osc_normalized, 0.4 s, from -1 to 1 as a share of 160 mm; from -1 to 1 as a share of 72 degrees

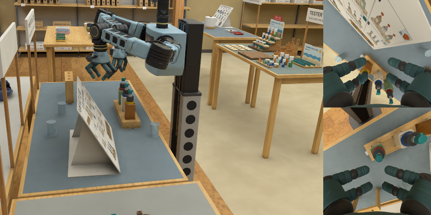R 275 3 204, 1 0 -100, 42 91 0, 26, tips 19 -21 108, 19 21 108, -19 17 107, -19 -17 107. L 397 283 249, -1 1 -100, 73 -69 -2, 37, tips 19 27 111, 19 -27 111, -19 -27 111, -19 27 111. Base. Camera 543 1877 728, -25 -90 -35, -97 24 5

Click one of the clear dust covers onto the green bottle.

[0.160, -0.551, 0.190, 0.005, 0.003, -0.322, 0.54, 0.000, 0.004, 0.006, 0.000, 0.000, 0.000, 0.000, 0.006, 0.006, 0.000, -0.006, 0.006, 0.469, -0.558, -0.095, 0.000, 0.000, 0.000, 0.33, 0.000, 0.000, 0.000, 0.000, 0.000, 0.000, 0.000, 0.000, 0.000, 0.000, 0.000, 0.000, 0.000, 0.000, 0.000]
